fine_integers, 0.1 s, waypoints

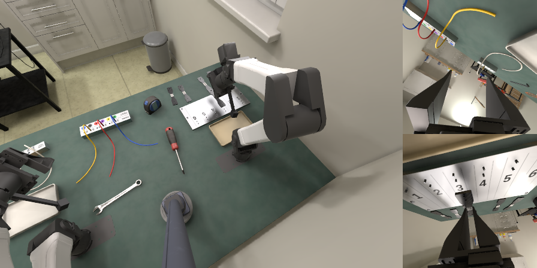R 316 -347 56, 58 1 -82, -1 100 0, 13. L 281 306 119, 84 -7 -54, -16 92 -36, 75. Camera -102 -32 629, 44 -24 -87, -49 -87 0
31618,-34668,5643,-173,25274,41,1258,28123,30577,11908,-3888,21169,-3077,7500

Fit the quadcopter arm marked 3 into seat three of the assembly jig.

30187,-34997,4928,-131,25261,68,330,28124,30573,11908,-3886,21169,-3078,7500
